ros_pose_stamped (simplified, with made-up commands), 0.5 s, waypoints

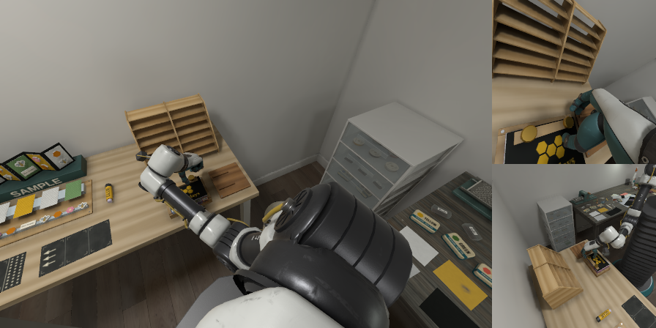R 501 -353 90, -1 0 -100, 38 -92 -1, 45, tips 15 16 124, 23 76 125, 6 77 125, -10 41 66, -22 40 59. Base. Head -55 48. Camera 37 -68 710, 39 -55 -74, -82 -58 0
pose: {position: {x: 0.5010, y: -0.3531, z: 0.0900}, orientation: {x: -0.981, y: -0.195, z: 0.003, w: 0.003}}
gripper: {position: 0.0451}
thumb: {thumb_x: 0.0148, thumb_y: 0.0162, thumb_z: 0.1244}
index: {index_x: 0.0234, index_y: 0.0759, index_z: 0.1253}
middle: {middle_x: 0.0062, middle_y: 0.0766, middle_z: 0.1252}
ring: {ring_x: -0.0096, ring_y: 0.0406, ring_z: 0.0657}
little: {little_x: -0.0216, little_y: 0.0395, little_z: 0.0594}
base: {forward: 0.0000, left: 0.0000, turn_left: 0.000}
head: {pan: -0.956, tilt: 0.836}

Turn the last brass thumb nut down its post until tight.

pose: {position: {x: 0.5004, y: -0.3532, z: 0.0846}, orientation: {x: -0.906, y: -0.424, z: -0.001, w: 0.002}}
gripper: {position: 0.0306}
thumb: {thumb_x: 0.0152, thumb_y: 0.0253, thumb_z: 0.1239}
index: {index_x: 0.0234, index_y: 0.0688, index_z: 0.1253}
middle: {middle_x: 0.0062, middle_y: 0.0670, middle_z: 0.1247}
ring: {ring_x: -0.0096, ring_y: 0.0404, ring_z: 0.0655}
little: {little_x: -0.0214, little_y: 0.0393, little_z: 0.0589}
base: {forward: 0.0001, left: 0.0002, turn_left: 0.000}
